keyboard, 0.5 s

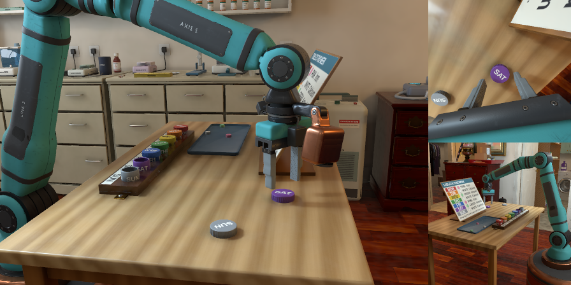R 132 286 760, 0 100 0, 81 0 59, 60. Camera 1091, -1 26 96, 100 3 0

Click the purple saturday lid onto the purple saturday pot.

> f32 w2
